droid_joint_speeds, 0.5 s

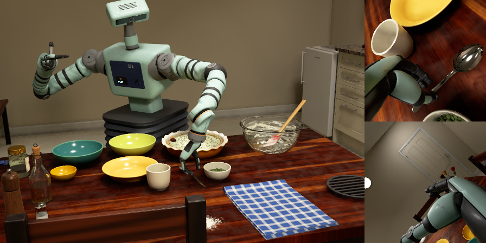R joints 45 53 -11 132 68 -36 123, 469 -73 1168, -4 98 17, 100 3 1, 81, tips 13 -10 103, 18 89 104, 3 90 105. L joints 56 88 -66 65 137 -71 -30, 469 576 801, -34 17 -93, -78 50 38, 16, tips 13 -25 105, 17 -54 106, 4 -53 105. Torso joints 182. Camera 1725 1348 1405, -81 -52 -28, -54 84 -3

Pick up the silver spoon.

[0.00, 0.00, 0.00, 0.00, 0.00, 0.00, 0.00, 0.00, 0.000, 0.000, 0.000, 0.000, 0.000, 0.000, 0.000, 0.000, 0.000, -0.07, -0.08, 0.01, -0.08, -0.02, 0.08, -0.05, 0.80, 0.000, 0.000, 0.000, 0.000, 0.000, 0.000, 0.000, 0.000, 0.000, 0.000]
